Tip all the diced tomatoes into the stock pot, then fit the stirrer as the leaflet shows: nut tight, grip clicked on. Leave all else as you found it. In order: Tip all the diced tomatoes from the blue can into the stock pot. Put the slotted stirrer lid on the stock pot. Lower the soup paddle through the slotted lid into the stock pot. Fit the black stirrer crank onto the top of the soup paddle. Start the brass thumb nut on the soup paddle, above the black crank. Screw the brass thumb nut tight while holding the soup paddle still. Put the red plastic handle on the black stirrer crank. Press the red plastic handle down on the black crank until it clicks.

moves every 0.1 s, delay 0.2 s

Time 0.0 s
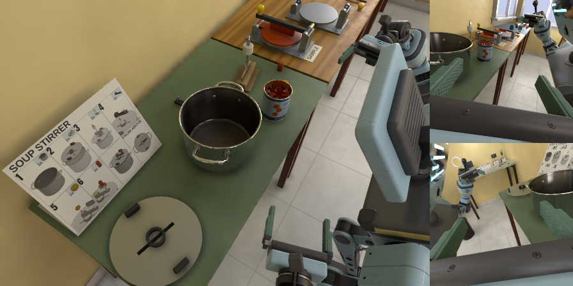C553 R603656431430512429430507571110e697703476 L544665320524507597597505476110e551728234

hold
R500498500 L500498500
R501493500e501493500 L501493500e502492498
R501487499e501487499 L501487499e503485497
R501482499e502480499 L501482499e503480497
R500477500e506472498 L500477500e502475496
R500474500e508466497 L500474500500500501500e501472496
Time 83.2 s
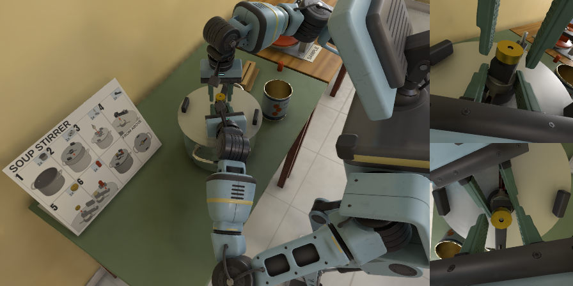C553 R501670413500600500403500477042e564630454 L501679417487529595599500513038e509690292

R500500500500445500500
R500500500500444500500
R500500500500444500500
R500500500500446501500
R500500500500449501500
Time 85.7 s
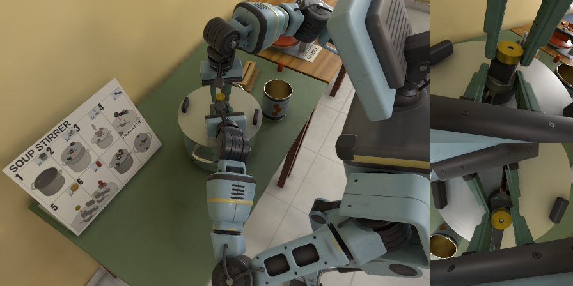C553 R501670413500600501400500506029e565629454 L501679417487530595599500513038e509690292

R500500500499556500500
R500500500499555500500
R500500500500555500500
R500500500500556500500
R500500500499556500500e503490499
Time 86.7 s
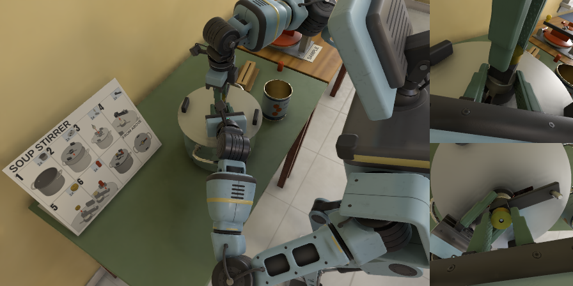C553 R501670413501600500555499584029e567623452 L501679417487529595599501513038e509690292

R500499500500555501500
R500499500500556500500
R500499500500556500500
R500499499500555500500
R500499499500554500500
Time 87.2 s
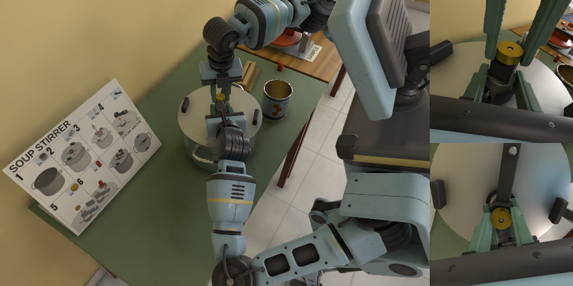C553 R501670413501600500600499495029e568619451 L501679417487529595599501513038e509690292

R500499499500551500500
R500499500500537500500
R500499500500517500500
hold
hold
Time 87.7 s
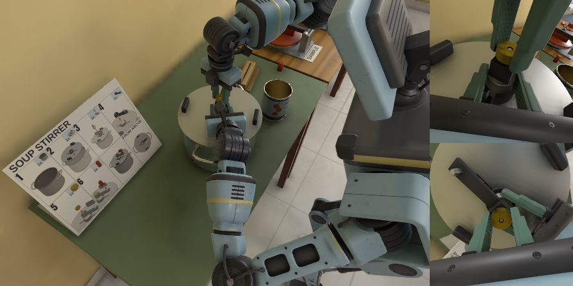C553 R501670413501600500570499429029e569616450 L501679416487529595599500513038e509690292

hold
R500499500500500501513
hold
R500500500
hold
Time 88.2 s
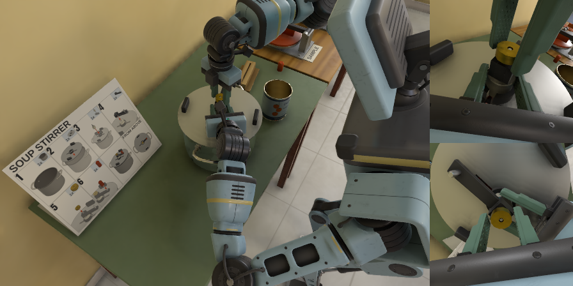C553 R501670413500600500570500429042e569616450 L501679417487529595599500513038e509690292

R500501500500490500500e500498498
R500500500500471500500
R500500500501455500500
R500501501501448500500
R500500501500445500500
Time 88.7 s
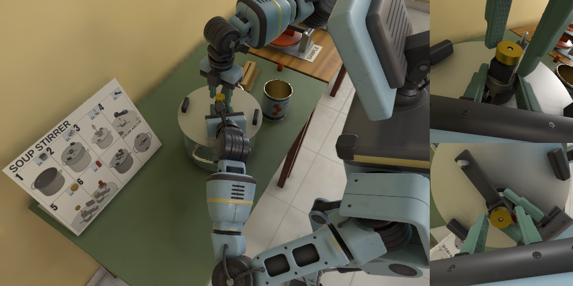C553 R501670413500600500592500460042e569617450 L501679417487529595599500513038e509690292

R500500501500445500500
R500500500500445501500
R500500500500445501500
R500500500500444500500
R500501500500444500500
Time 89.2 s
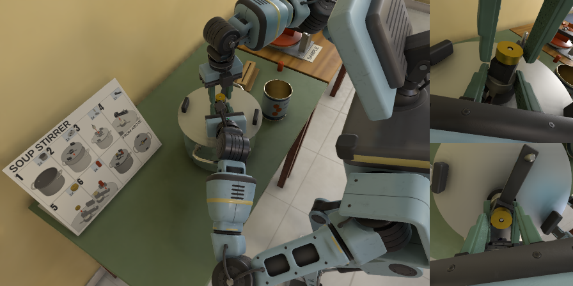C553 R501670413500600500581500559042e567622452 L501679417487529595599500513038e509690292

R500501500500445500500
R500500500500445501500
R500500500500444501500
R500500500500444500500
R500500500500445500500
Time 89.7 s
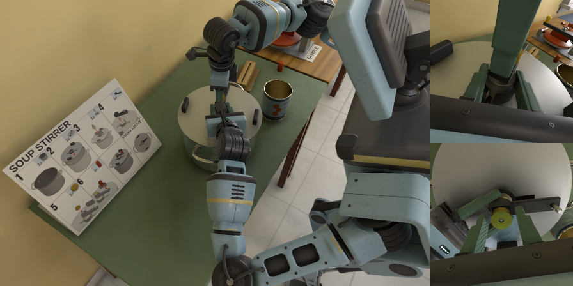C553 R501670413500600500490500599042e566626454 L501679417487529595599500513038e509690292

R500500500500445500500e500503501
R500501500500445501500
R500500500500445501500
R500500500500445500500
R500500500500444500500
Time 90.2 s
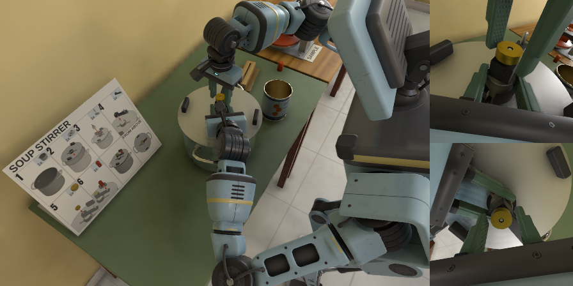C553 R501670413500600500409500542042e565629454 L501679417487529595599500513038e509690292

R500500500500444500500
R500500500500445500500
R500500500500445500500
R500501500500444500500
R500500500500444500500
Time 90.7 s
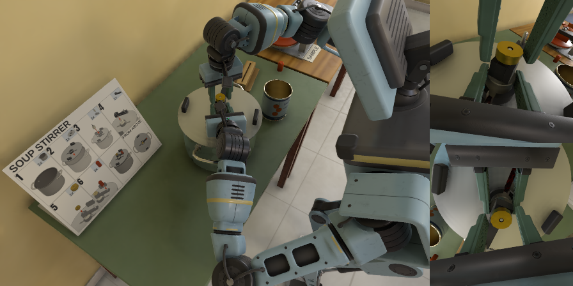C553 R501670413500600500418500443042e564632455 L501679417487529595599500513038e509690292

R500500500500444501500
R500500500500446501500
R500500500500448500500
R500500500500459500500
R500500500500479500500
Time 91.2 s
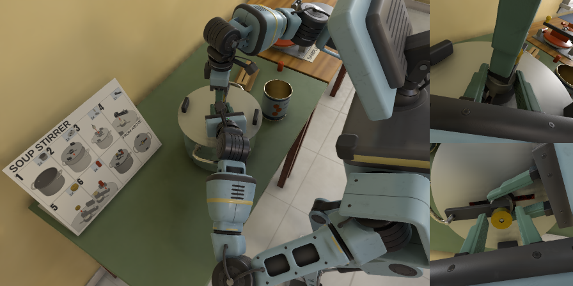C553 R501670413500600500506500400042e563634455 L501679417487529595599500513038e509690292

R500500500500494500500
R500500500
R500500500500500500460
R500500500500500500460
R500500500500500500463
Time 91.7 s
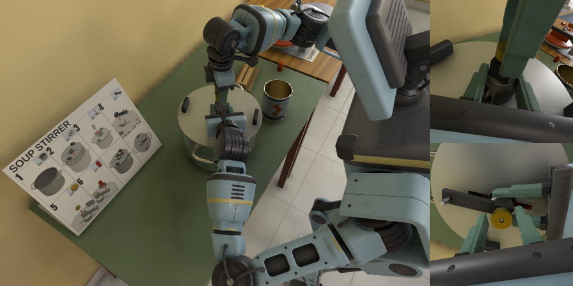C553 R501670413500600500525500403038e563634455 L501679417487529595599500513038e509690292

hold
R500500500500510500500
R500500500500531500500e501496500
R500500500500548500500
R500500500500554499500
